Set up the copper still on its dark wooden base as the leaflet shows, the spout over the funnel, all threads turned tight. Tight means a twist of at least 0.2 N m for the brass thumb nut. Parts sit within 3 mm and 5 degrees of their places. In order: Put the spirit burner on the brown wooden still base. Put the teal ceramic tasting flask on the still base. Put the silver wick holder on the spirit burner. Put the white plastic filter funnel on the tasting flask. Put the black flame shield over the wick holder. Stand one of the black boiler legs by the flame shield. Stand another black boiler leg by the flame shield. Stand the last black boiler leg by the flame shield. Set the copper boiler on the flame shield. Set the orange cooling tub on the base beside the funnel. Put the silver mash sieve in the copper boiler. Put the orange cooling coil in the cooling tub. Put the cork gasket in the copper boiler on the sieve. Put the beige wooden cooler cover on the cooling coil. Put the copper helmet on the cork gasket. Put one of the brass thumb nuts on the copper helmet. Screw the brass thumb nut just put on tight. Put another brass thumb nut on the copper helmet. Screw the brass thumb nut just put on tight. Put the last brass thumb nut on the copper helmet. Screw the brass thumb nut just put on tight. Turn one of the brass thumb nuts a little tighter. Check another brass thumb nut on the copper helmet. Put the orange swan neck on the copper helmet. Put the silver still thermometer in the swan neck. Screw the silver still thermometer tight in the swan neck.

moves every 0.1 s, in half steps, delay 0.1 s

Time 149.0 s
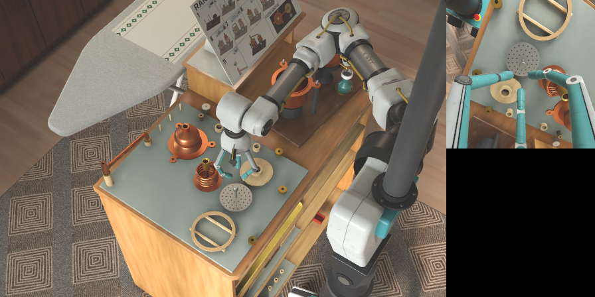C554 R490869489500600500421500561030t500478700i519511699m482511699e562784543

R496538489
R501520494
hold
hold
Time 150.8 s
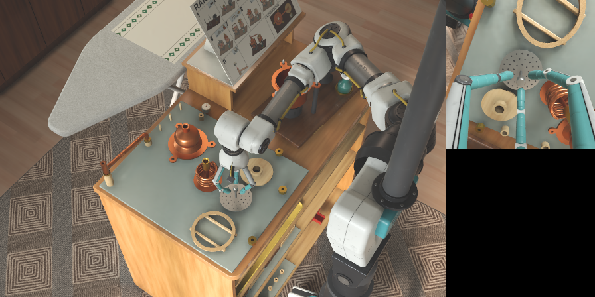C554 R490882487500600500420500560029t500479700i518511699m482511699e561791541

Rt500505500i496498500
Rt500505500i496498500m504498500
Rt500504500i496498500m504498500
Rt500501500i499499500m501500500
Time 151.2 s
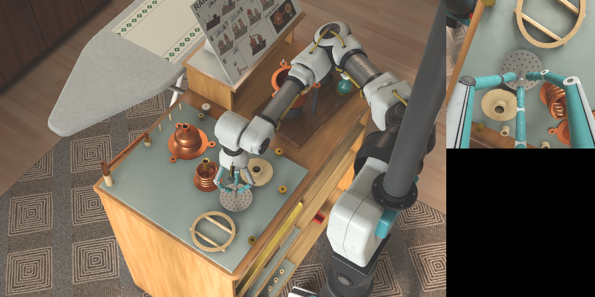C554 R490882487500600500420500560017t500486700i513508699m487507699e561791541

Rt500505498i494496498m506496498
Rt500510497i488493496m512493496
Rt500512496i486492494m514491494
hold
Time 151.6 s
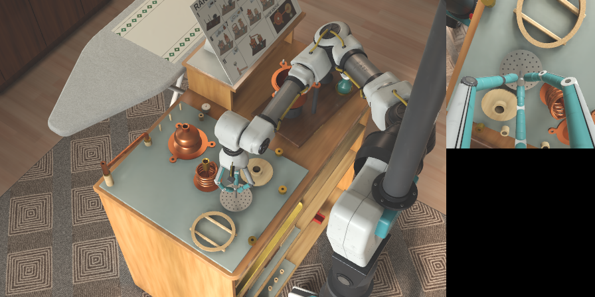C554 R490882487500600500420500560011t500488699i511507699m490506699e561791541

Rt500509497i488493495m512493495
Ri489493496
Rm511494496
Rt500508497i490493496
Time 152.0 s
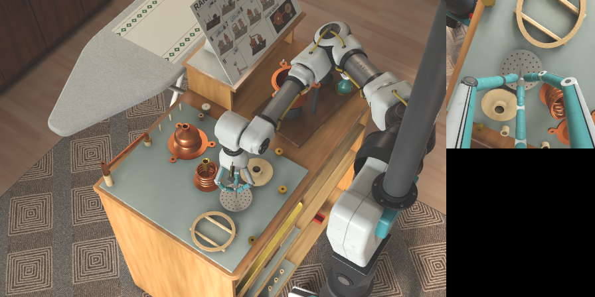C554 R490882487500600500420500560011t500488699i511507699m490506699e561791541

Rm510494496
Ri490494496
hold
R500496498t500509497i489493495m511494495
R500480498
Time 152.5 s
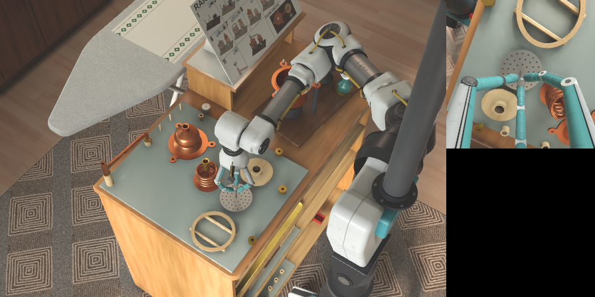C554 R490882487500600500420500560011t500488698i511507699m490506699e561791541

R502460500i488492495m512493495e507474507
R507430509t500510497i487492495m513493495e516458513
R516408527500502500500t500511496i486491494m514492494e535442520
R532402552500504500500e566438527
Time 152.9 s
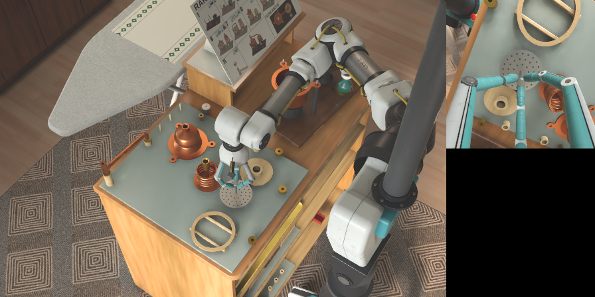C554 R490874489500600500420500560011t500489698i511506699m490506698e563786543

R546406577m514492495
R556412592500504500500
R558416601500504500500
R560416601500504498500
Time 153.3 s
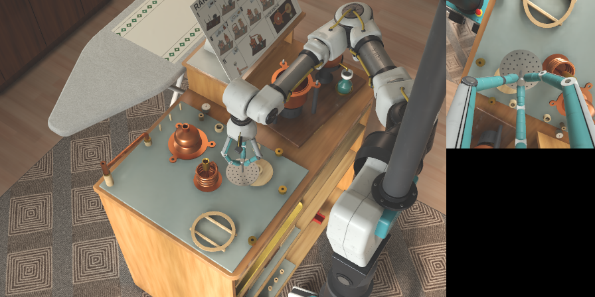C554 R498860502500600500421500562011t500489698i511506698m490506699e577777547

R560418603500506498500
R562422604
R563426606502506498500t500510497i487492495e604462497
R565430608
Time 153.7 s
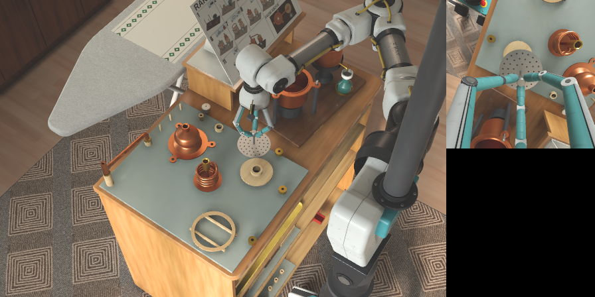C554 R507848519500600500423500564011t500489698i511506699m490506699e594771548

R564436612502506498500
R566444614t500509497m512493495
R568450617500506498500i488493495
R569456619t500508497m511494495
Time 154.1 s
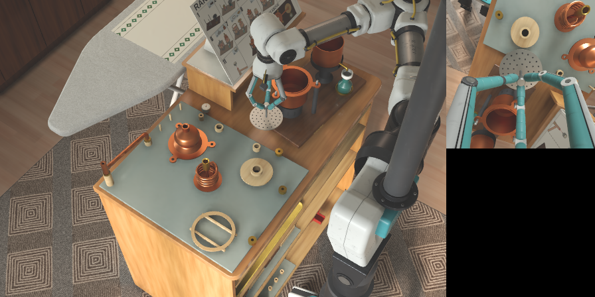C554 R517839538500600500425500566011t500489698i511506699m490506699e608768546

R569462619500504500500
R571470619500504500500
R571474621500506500500t500509497i487492495m513493495
R571478619t500510497i486491495m514492495e545498483
